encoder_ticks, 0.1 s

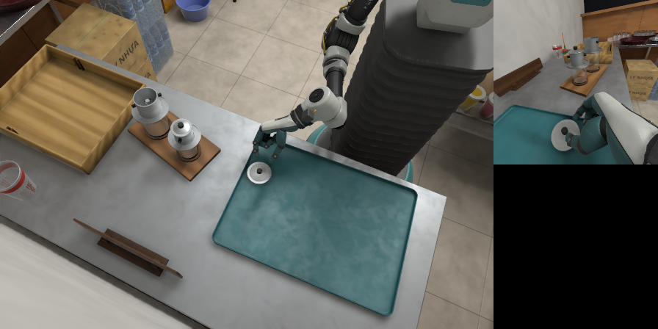R joints -6 15 103 -35 -72 126, 428 -432 64, 67 -14 -73, -20 -98 0, 15, tips 15 26 125, 16 68 126, 6 44 74, -10 40 66, -22 39 60. Torso joints 379. Base. Camera 902 -380 943, -44 -10 -89, -21 98 0
1980,2220,3220,1652,1233,3484,15,15,26,125,16,68,126,6,44,74,-10,40,66,-22,39,60,379,0,0,2048

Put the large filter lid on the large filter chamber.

2010,2214,3160,1644,1263,3496,15,15,26,125,15,68,126,6,44,74,-10,40,66,-21,39,60,379,0,0,2048
